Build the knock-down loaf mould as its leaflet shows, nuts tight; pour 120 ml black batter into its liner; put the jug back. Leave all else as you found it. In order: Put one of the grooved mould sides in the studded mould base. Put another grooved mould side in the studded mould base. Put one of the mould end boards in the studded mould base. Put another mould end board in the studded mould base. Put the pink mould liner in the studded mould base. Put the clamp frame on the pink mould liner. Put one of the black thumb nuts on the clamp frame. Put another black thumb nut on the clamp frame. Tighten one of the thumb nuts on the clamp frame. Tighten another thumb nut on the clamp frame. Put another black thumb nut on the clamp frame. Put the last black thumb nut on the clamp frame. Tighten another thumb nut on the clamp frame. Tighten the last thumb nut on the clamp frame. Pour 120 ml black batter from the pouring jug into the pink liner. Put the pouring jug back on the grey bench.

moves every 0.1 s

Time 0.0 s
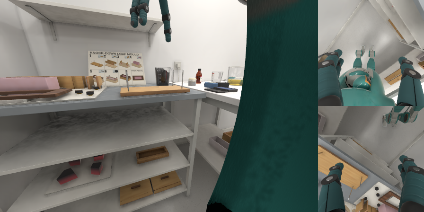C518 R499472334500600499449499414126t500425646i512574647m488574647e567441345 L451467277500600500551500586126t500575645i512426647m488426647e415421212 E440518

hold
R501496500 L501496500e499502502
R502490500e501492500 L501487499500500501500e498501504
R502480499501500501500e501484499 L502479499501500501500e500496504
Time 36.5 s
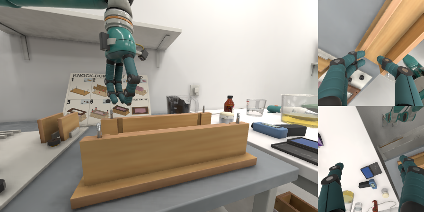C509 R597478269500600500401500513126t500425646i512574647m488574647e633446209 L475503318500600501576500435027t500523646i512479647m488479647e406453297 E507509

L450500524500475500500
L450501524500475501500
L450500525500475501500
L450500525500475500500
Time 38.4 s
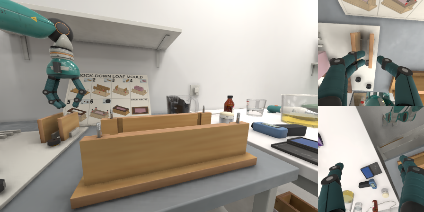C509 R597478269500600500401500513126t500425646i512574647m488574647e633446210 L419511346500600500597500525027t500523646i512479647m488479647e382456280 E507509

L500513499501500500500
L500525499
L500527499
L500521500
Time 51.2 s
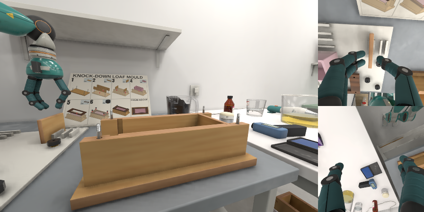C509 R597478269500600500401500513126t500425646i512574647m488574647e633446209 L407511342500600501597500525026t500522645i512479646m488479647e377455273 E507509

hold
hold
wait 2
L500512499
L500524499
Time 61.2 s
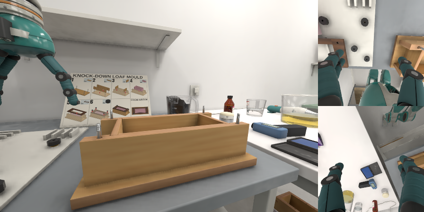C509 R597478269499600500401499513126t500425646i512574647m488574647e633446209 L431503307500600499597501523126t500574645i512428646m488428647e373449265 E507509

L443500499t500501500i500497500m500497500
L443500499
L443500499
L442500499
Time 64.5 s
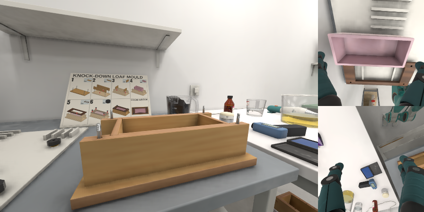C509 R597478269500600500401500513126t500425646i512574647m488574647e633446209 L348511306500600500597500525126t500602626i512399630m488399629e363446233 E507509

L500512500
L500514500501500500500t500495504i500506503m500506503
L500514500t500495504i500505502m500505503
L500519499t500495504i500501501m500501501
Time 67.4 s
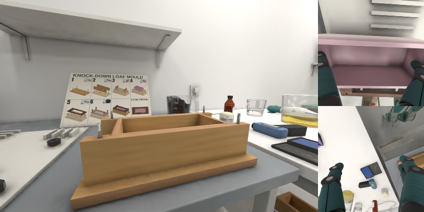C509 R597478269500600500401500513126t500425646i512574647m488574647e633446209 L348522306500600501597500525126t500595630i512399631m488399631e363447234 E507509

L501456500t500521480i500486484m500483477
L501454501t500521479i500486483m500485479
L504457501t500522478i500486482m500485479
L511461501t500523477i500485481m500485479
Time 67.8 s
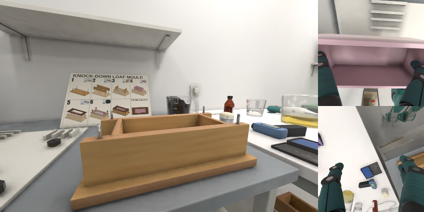C509 R597478269500600500401500513126t500425646i512574647m488574647e633446209 L348506306500600501597499525126t500595630i512399631m488399631e363446232 E507509

L524473502i500485480m500485479
L540486503t500524475i500485479m500485479
L552495504i500486480m500485479
L557499504t500525474i500488481m500485479
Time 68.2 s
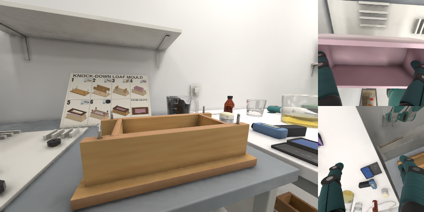C509 R597478269500600500401500513126t500425646i512574647m488574647e633446209 L364496307500600501597500525126t500595630i512399631m488399631e363446232 E507509

L557500503i500488481m500485479
L557499503i500488481m500485479
L558499504t500525473i500488481m500485479
L557499504t500526473i500488481m500485479
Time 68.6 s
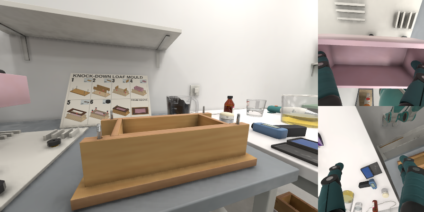C509 R597478269500600500401500513126t500425646i512574647m488574647e633446209 L389497309499600501597500525126t500595630i512399631m488399631e364446237 E507509

L557499504i500488481m500485479
L557499503i500488481m500485479
L557499503i500487481m500485479
L557499504i500487481m500484479e513501537
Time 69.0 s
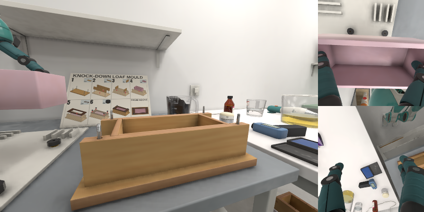C509 R597478269500600500401500513126t500425646i512574647m488574647e633446209 L414497310500600501597500525126t500596629i512400632m488400632e367448251 E507509

L557499504i500487481m500484479
L558499504t500525474i500487481m500484479
L557500503i500487481m500485479
L557499503t500525474i500487481m500484479
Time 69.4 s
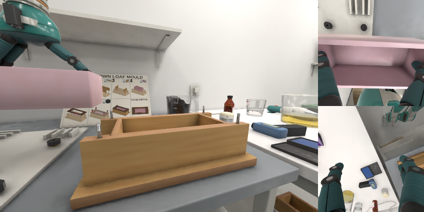C509 R597478269500600500401500513126t500425646i512574647m488574647e633446209 L438497311500600501597500525126t500596629i512400632m488400632e376448269 E507509

L557499504i500487480m500484478
L556499504i500487480m500484478e538496538
L556499504i500487480m500484478
L557498503t500525474i500487480m500484478
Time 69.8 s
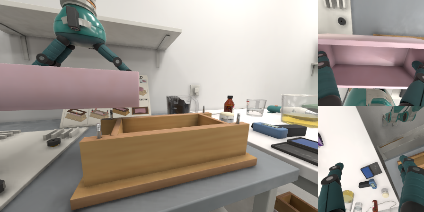C509 R597478269500600500401500513126t500425646i512574647m488574647e633446209 L463496312500600501597500525126t500596629i512400632m488400632e393447287 E507509

L557499503i500487480m500484478
L557499504i500487480m500484478
L556499504t500524474i500486480m500484478e550497521
L557499503t500524474i500486480m500484478e553496517
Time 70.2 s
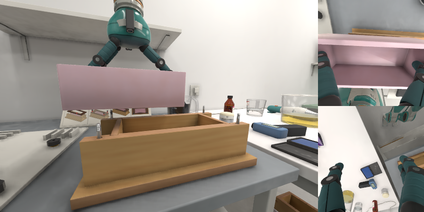C509 R597478269500600500401500513126t500425646i512574647m488574647e633446209 L488496314500600500597500525126t500597629i512401632m488401632e414447298 E507509

L552501503i500486480m500484478e547498512
L544505503t500524474i500486480m500484478
L528512502t500524474i500486480m500484478
L512517501i500486480m500484478
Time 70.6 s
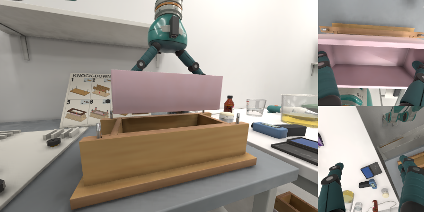C509 R597478269500600500401500513126t500425646i512574647m488574647e633446209 L506499315500600500597500525126t500597629i512401632m488401632e432447302 E507509

L502517500t500524474i500486480m500484478
L500510499i500486480m500484478
L500503499t500524474i500486480m500484478
L500500500i500486480m500484478
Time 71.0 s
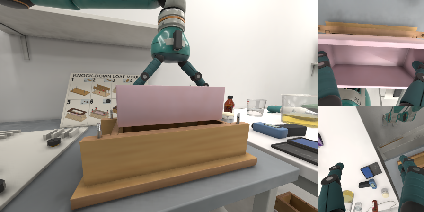C509 R597478269500600500401500513126t500425646i512574647m488574647e633446209 L507504314501600501597499525126t500597629i512401632m488401632e433450303 E507509

Lt500524474i500486480m500484478
Li500486480m500484478
Lt500524474i500486480m500484478
Li500486480m500484478
Lt500524474i500486480m500484478
Li500486480m500484478
Lt500524474i500486480m500484478
L501500499500501500500i500486480m500484478
L502501499t500524474i500486480m500484478
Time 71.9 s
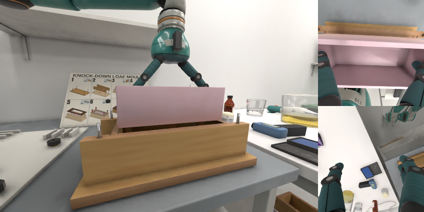C509 R597478269500600500401500513126t500425646i512574647m488574647e633446209 L507505314501600501597499524126t500597629i512401632m488401632e432450303 E507509

L502502499i500486480m500484478
L501503500t500524474i500486480m500484478
L500504500i500486480m500484478
L500506500t500524474i500486480m500484478
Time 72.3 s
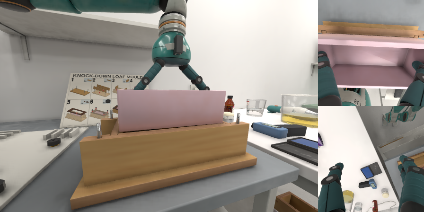C509 R597478269500600500401500513126t500425646i512574647m488574647e633446209 L508507314501600501597499524126t500597628i512401632m488401632e433451304 E507509

L500505499t500524475i500486480m500484478
L500502499i500486480m500484478
Li500486480m500484478
Li500486480m500484478
Lt500524475i500486480m500484478
L500504500i500486480m500484478
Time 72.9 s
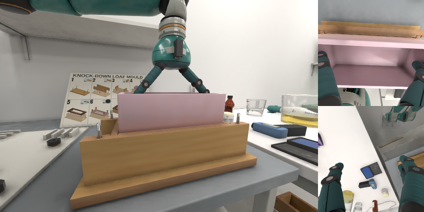C509 R597478269500600500401500513126t500425646i512574647m488574647e633446209 L508508314501600501597499524126t500597629i512401632m488401632e433452304 E507509

L500514500i500486480m500484478
L500522500t500524474i500486480m500483478
L500524500i500486480m500483478
L500523500t500524474i500486480m500483478
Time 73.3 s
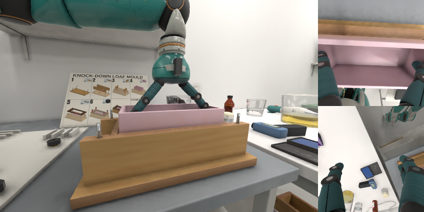C509 R597478269500600500401500513126t500425646i512574647m488574647e633446209 L508516314501600501597499524126t500597629i512401632m488401632e433456305 E507509

L500522500500500499500i500486480m500483478
L500518500t500524474i500486480m500483478
L500513499i500486480m500483478
L500507499t500524474i500486480m500484478
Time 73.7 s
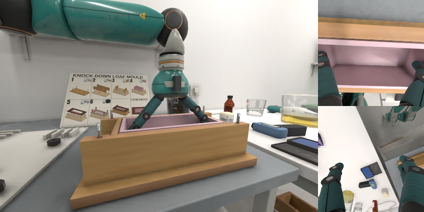C509 R597478269500600500401500513126t500425646i512574647m488574647e633446209 L508525314502600501597498524126t500597629i512401632m488401632e432461305 E507509

Li500486480m500484478
Lt500524474i500486480m500484478
Lt500524474i500486480m500484478
Li500486480m500484478
Lt500505498i500499496m500499496
Lt500500502i500502499m500502499
Lt500498502i500502499m500502499
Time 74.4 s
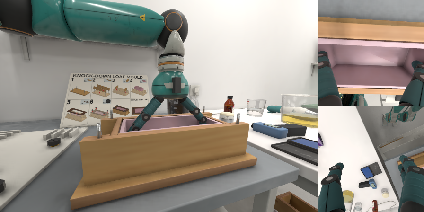C509 R597478269500600500401500513126t500425646i512574647m488574647e633446209 L508525314501600500597499524126t500597630i512402633m488402633e432461305 E507509

L500500500t500496503
Li500502500m500502500
Lt500499501
Lt500491506i500509505m500509505
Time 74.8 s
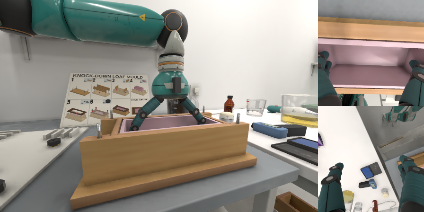C509 R597478269500600500401500513126t500425646i512574647m488574647e633446209 L508525314501600501597498524126t500594633i512406633m488406633e432461305 E507509

Lt500499501i500502502m500502502
Lt500493504i500507504m500507504
Lt500504498i500498499m500498499
L500490500
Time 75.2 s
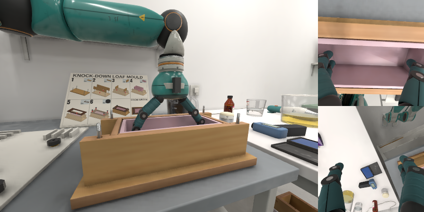C509 R597478269500600500401500513126t500425646i512574647m488574647e633446209 L508525314501600500597499524126t500590635i512410636m488410636e432462305 E507509

L500471500t500504498i500497498m500497498
L500458501
L499455500e499474495
L489463499500497500500e490477494
